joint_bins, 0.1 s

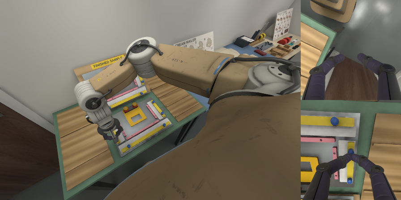R joints 82 0 -107 83 -72 -7 94, 348 -69 62, 0 0 -100, 19 98 0, 0, tips 0 -6 145, 0 6 146. L joints 108 46 -122 129 -67 -3 101, 296 298 150, 0 0 -100, -37 93 0, 26, tips 0 21 146, 0 -21 147. Torso joints 592. Base. Head -43 52. Camera 72 -49 634, 45 -42 -79, -68 -73 0

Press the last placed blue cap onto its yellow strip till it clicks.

128 128 128 128 128 128 128 1 128 126 129 128 130 129 128 128 128 128 128 128 128 52 128 128 128 128 128 128 128 128 128 128 128 128
